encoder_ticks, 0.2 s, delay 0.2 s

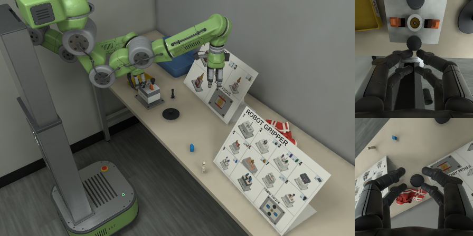R joints 30 20 84 11 117 151 33, 519 -452 321, 0 0 -100, 59 81 0, 30, tips 19 -23 147, 18 23 147, -18 22 146, -18 -23 147. L joints -41 -26 72 61 129 136 -100, 363 -49 128, 0 0 -100, 0 -100 0, 5, tips 19 12 145, 18 -10 144, -18 -10 144, -18 9 144. Torso joints 802. Base. Camera -256 -1252 1124, 43 60 -68, 81 -59 -1
2390,2271,3000,2169,3380,3768,2427,30,19,-23,147,18,23,147,-18,22,146,-18,-23,147,1581,1747,2868,2746,3518,3594,913,5,19,12,145,18,-10,144,-18,-10,144,-18,9,144,802,0,0,2048

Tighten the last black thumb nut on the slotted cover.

2389,2282,2983,2171,3383,3764,2431,30,19,-23,147,18,23,147,-18,22,146,-18,-22,147,1591,1839,2832,2681,3528,3581,913,15,19,15,147,18,-15,147,-18,-15,147,-18,15,147,802,0,0,2048
